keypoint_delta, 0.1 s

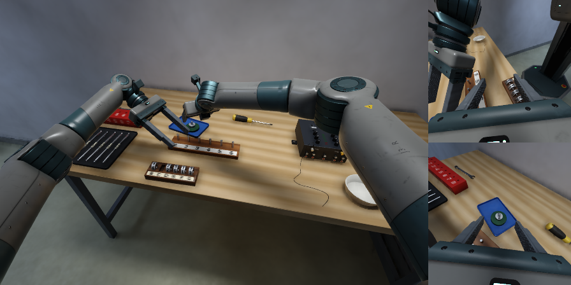R -80 444 710, -27 70 66, 92 -1 38, 89. L -123 417 535, 75 53 -39, -46 0 -89, 80. Camera 555, 0 64 77, 100 0 0

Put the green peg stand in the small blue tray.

R504486489500502498500503498 L500500500
